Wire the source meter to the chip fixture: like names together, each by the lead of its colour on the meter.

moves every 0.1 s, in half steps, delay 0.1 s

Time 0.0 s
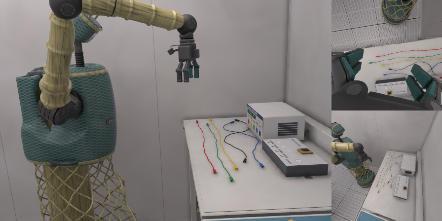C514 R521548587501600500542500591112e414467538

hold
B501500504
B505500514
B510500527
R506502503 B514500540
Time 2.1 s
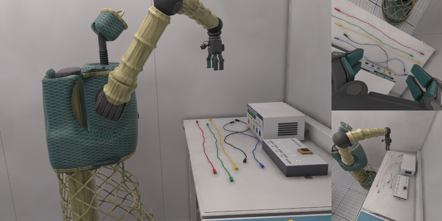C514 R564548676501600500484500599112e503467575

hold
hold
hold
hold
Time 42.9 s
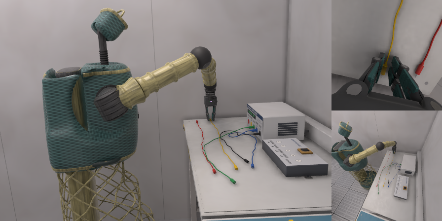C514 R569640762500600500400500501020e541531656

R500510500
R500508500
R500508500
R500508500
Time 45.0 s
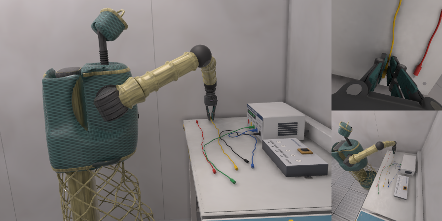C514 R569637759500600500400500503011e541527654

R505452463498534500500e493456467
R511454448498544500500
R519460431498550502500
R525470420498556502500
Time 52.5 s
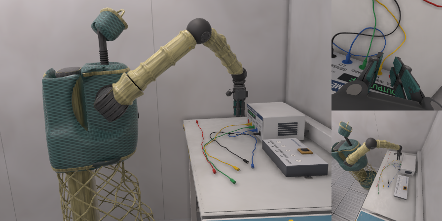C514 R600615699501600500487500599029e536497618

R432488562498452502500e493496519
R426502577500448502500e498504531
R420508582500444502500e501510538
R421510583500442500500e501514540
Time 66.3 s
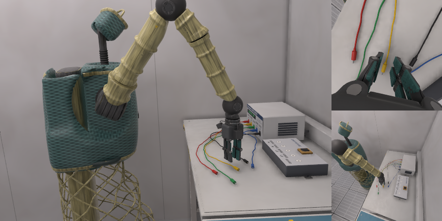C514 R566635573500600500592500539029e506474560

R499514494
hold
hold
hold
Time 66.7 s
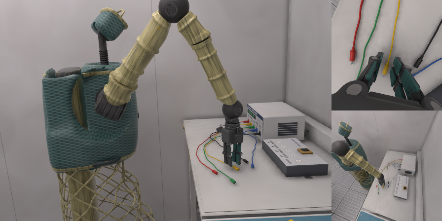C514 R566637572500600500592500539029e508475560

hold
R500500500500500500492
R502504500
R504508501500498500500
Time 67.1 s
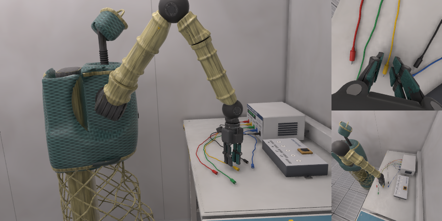C514 R566637572500600500592500539022e508475560

R506510501
R506510501500498500500
R504508501
R500508500
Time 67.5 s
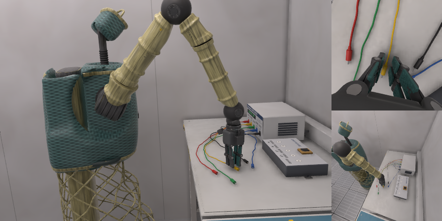C514 R567640572500600500592500540021e510477560

R500508500
R500508500
R500508500
R498508500
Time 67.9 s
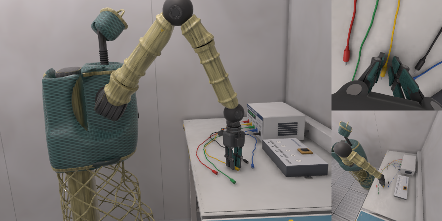C514 R567641572500600500592500540021e511478560

R498508502
R500508502
R500500500
hold
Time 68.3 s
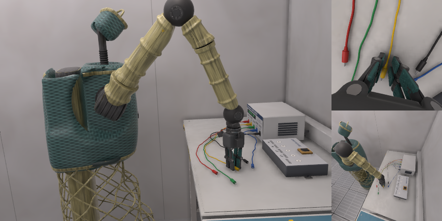C514 R567642572500600500592500540021e512478561

hold
hold
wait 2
R500500502500500500479
hold
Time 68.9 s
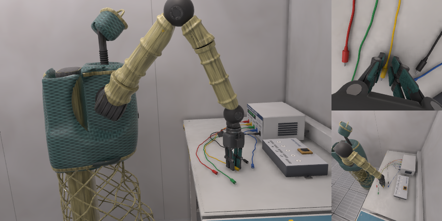C514 R567642572500600500592500540021e512478561

hold
hold
hold
hold
R497484506
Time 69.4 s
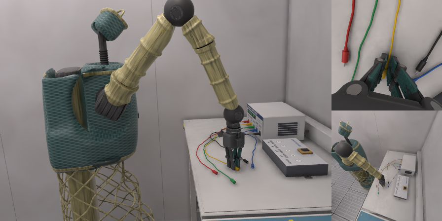C514 R567642572500600500592500540011e512478561

R495468511
R492454515504506499500
R491448519510514501500
R493448521516522502500
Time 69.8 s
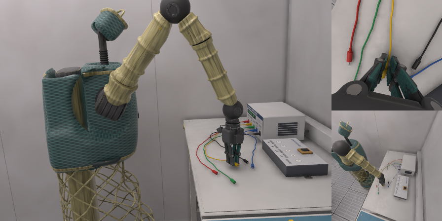C514 R566636574500600501592499538011e507474561

R499448524522530501500e446494433
R508446531528538498500e443500423
R517442538532544498500e443506423
R530446542533546493500e454512426
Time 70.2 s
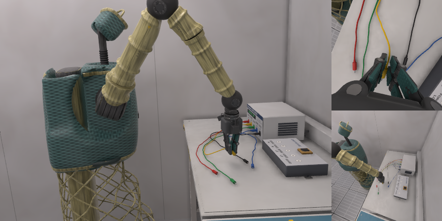C514 R566625580502599517598495517011e495472548

R543454547535546489500e464520430
R551466548536546485500
R555474545535546479500
R556478543533544475500
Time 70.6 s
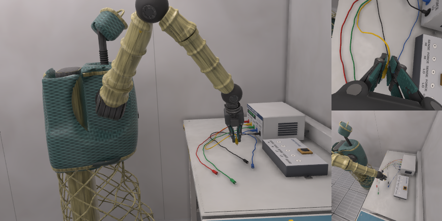C514 R575614590519591538597488480011e488475534

R556478543533544473500
R554480541532542469500
R554480539530542468500
R550482538530540468500
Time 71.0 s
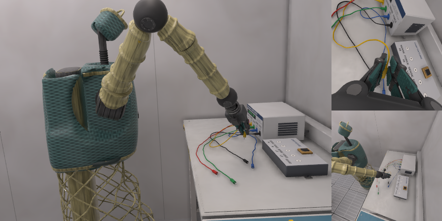C514 R587609599549573547582480446011e487485521

R550482538528538468500e537584445
R547482536526538468500
R547482536524538468500
R547486534524536468500
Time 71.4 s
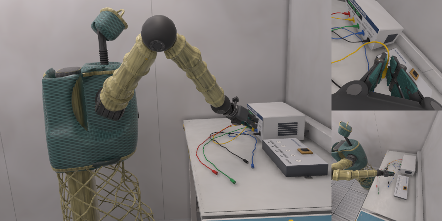C514 R598605607576550541557478421011e495500511

R548490530524536468500e582576511
R548498526524536468500e592554542
R548504526524536470500e597550557
R543512522522534471500e595558560
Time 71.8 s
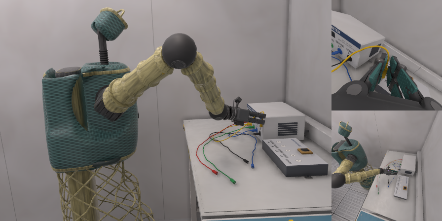C514 R609603612594525524528485405011e512514515

R538518515519530473500
R536526509515524478500
R535530507512520484500
R537538507507512491500
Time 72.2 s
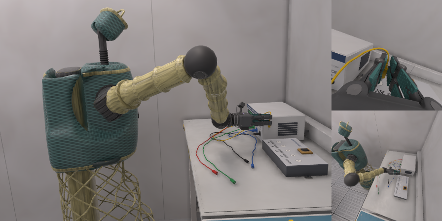C514 R618606615600505504505497400011e529526526

R537544505503504495500
R531538502
R520526501
R510512503
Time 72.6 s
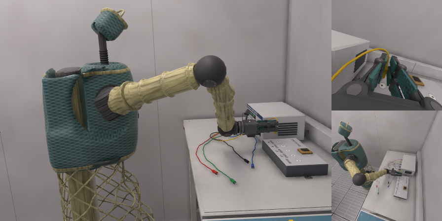C514 R626615616600500499499500400011e537534533

R502504502
hold
hold
hold
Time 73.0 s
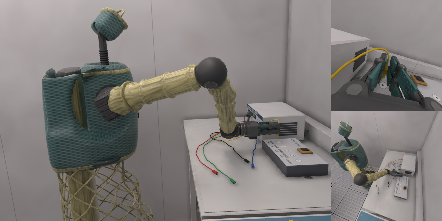C514 R627617616600500499499500400011e538536534

R498498502
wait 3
R500500500
R502504498
R503508495
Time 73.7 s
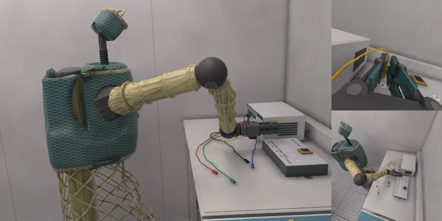C514 R627617616600500499499500400011e538535534

R503508494
R501508494
R501508496
R502510498
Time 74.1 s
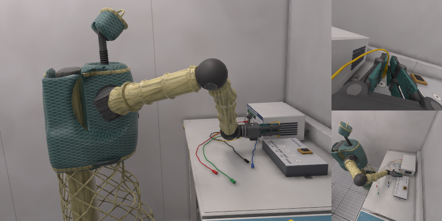C514 R628619615600500499499500400011e538537533

R502510498
R500510500e505500507
R498510500
R498510502
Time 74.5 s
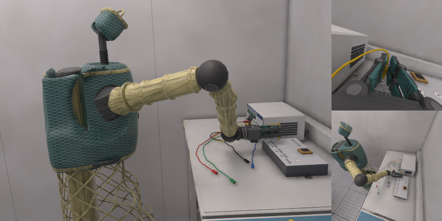C514 R629621614600500499499500400011e539538534

R500510500
R500512500
R500514500
R500514500
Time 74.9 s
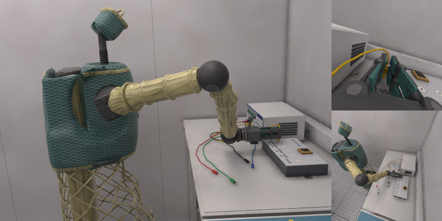C514 R628623614600500499499500400011e540539534

R500514500
R500518500
R500522500
R500520500
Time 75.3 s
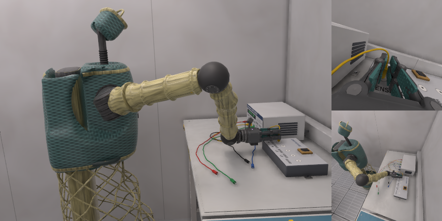C514 R628624614600499499499500400011e541540535

R500516500
hold
hold
R502502502500500502500
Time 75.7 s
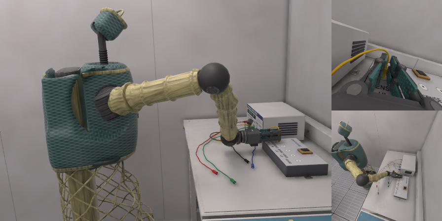C514 R628625614600498499499500400011e541541535

hold
hold
hold
hold
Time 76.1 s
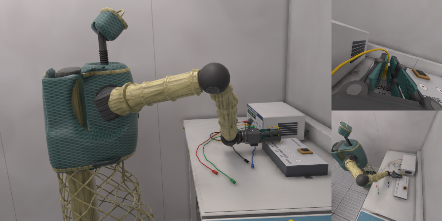C514 R628625614600499499499500400011e541541535

hold
R500500502500500500500
hold
hold
hold
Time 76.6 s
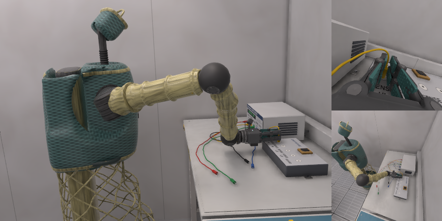C514 R628625614600499499499500400011e541541535

R500500502500500500500
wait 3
R500500500500500500518
hold
hold
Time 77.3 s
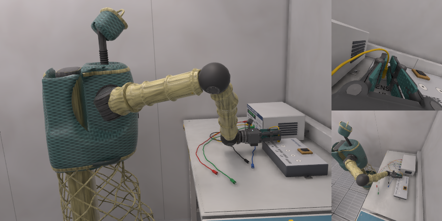C514 R628625614600498499499500400012e541541535

hold
hold
hold
R484496502500498502500
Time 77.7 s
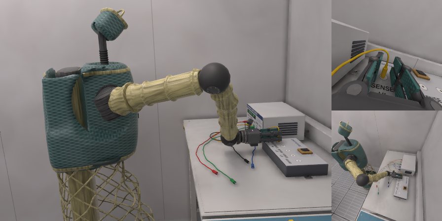C514 R628625614600499499499500400029e541541535

R466492501501498504500
R447484499501496504500
R437480500501492506500
R444478502500484512500
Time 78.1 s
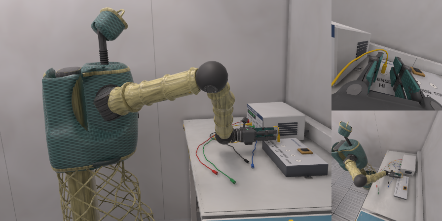C514 R620623614600501501501500400029e538539532

R454476504500476518500e444456447
R460474503499466524500
R460472505500460526500
R462468503500460528500
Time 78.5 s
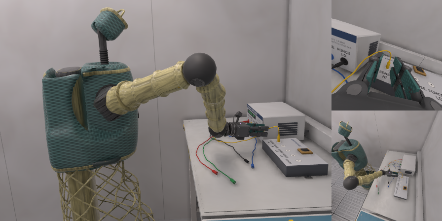C514 R610618615596516521521501402029e526530520

R464466503500460526500
R466466501499460524500
R463468497499460524500
R460474491499460522500
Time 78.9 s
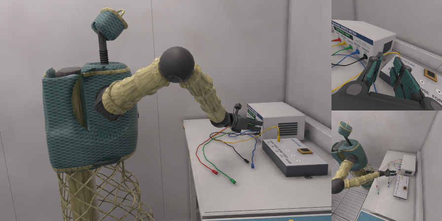C514 R602611615582533547548507413029e506523504

R460480485497460523500
R461488479495460523500
R459492477495458521500
R458498471493456519500
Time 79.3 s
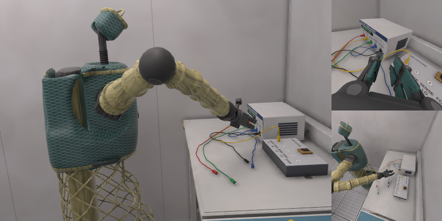C514 R593607611558546567569515430029e491523495

R455504466489456520500e469512480
R452508462483452521500e480502489
R450510458478448519500
R445512453474448516500
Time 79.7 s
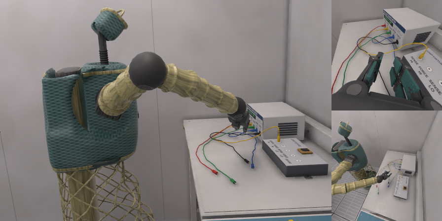C514 R583608604526559576587521455029e483526490

R440514448468446514500
R440514448463446511500e515442536
R440512448459448508500e516434544
R440514444456450504500e513426551
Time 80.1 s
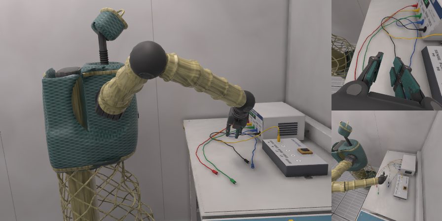C514 R568612591488580559597522490029e484514496

R440514442456452502500e510422555
R440518442453454496500e500420557
R440524442454456488500e489420556
R444534445459460479500e482428549
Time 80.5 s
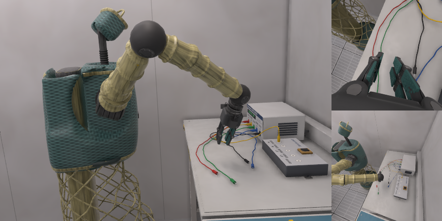C514 R556616580477593529597520513029e484502504

R451542450464464473500e477436541
R462548461474470469500e480452533
R472550472484476472500e487468524
R477556479491484481500e504486516
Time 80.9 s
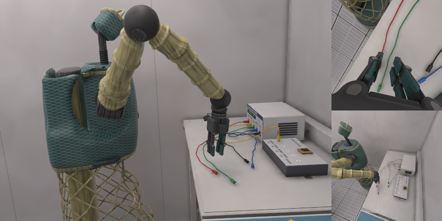C514 R547625570493600503594505534029e480490511

R479558481497492490500e517500510
R486548486e519504505
R491532491e517506504
R494514497498500498500e508504501
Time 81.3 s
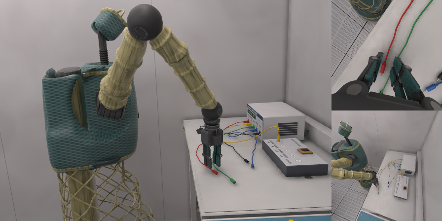C514 R543637567499600501592500539029e482489514

Re502500502
hold
hold
hold
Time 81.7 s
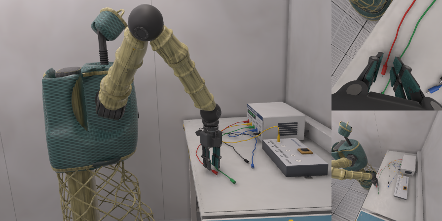C514 R542638566500600500592500539029e483489514

R500502500500500500492
R502506498
R502508498500498500500
R502508498
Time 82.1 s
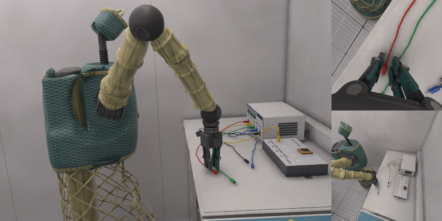C514 R542639566500600500592500539021e484490514

R502506498500498500500
R500506500
R500508502
R500510502
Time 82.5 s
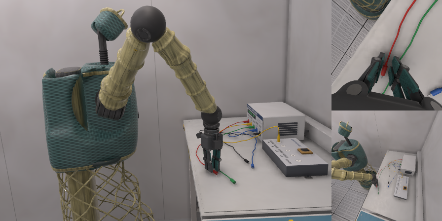C514 R543641565500600500592500540021e485491514

R500510500
R498508500
R498508502
R500500500
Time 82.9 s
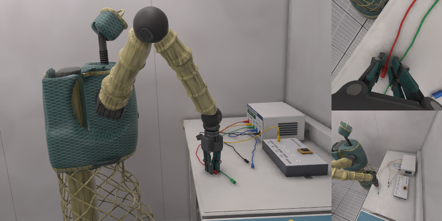C514 R543642565500600500592500540021e487491514

hold
hold
R498498502
hold
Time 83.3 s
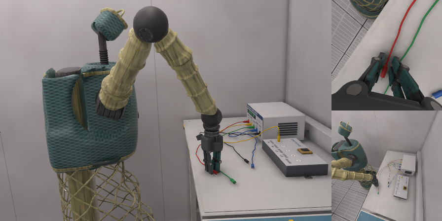C514 R543642565500600500592500540022e487491515

hold
R500500500500500500478
hold
hold
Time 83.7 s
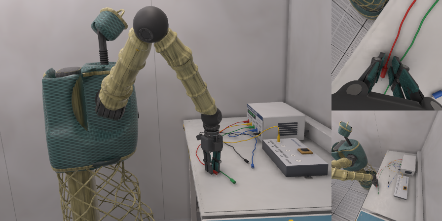C514 R543642565500600500592500540015e487491515

hold
hold
hold
R497484506
R494466513500500502500
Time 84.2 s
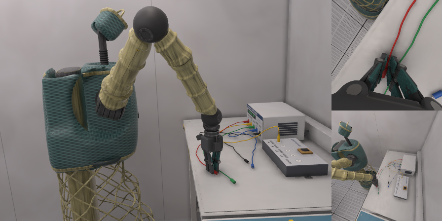C514 R543642565500600500592500540011e486490515

R491448519501504508500e471486496
R491438521500510516500e472494490
R497438523504516526500e486506488
R506438527509520535500e502518484
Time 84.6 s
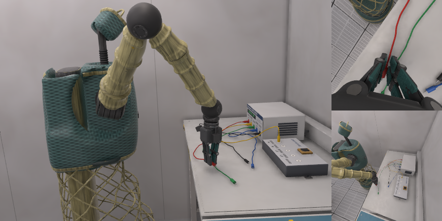C514 R541632569495600500593505537011e481488514

R523438533519526538500e513536474
R542442539527534535500e519552463
R562454538536540525500e518568451
R574468536542544514500e508580442
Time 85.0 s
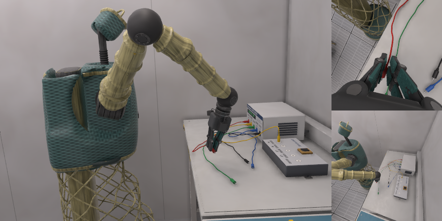C514 R546619576471594516595525520011e483494509

R577478534545546504500e495586436
R577482532544548496500e485588433
R577482530541550492500e475586435
R574482528539552489500e470584442
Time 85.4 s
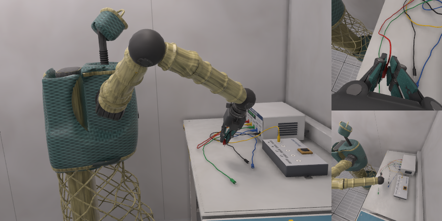C514 R562613583478582553596528497011e483511497

R574484528536554485500e467578448
R574484526534556481500
R572484525529556478500
R568484523525554476500
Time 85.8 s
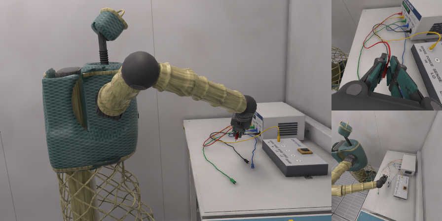C514 R578609589511565575592523467011e477526487

R563486522521554477500
R557488518517552477500
R551488517513548476500
R547490516509546477500
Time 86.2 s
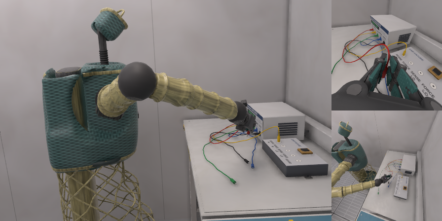C514 R592606594549548573576516438011e476533484

R544492512505544477500e539484523
R546494510503544477500
R544494512503542477500
R544500512501542478500
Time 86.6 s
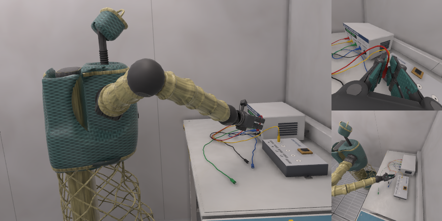C514 R602604596577534554554508417011e484530488

R544506508501542476500
R541510506501540476500
R539512505501540476500e598502569
R539516505501540476500
